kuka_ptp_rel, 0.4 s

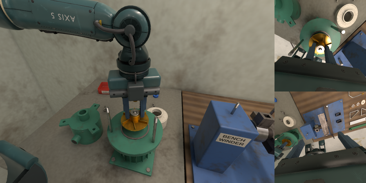R joints 152 29 -123 76 -41 107 -142, 423 -201 381, 0 0 -100, 0 -100 0, 110. L joints 136 38 -110 122 -55 82 -78, 332 125 184, 1 0 -100, 47 -89 0, 29. Torso joints 292. Base. Head 21 34. Camera 112 32 418, 77 30 -57, 36 -93 0

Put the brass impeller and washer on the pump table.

R: PTP_REL {A1 -0.10, A2 -0.13, A3 0.00, A4 -0.15, A5 0.00, A6 0.01, A7 -0.04}
L: PTP_REL {A1 4.43, A2 -0.40, A3 4.03, A4 -9.59, A5 6.44, A6 9.89, A7 -5.25}
L: GRIP(0.0)
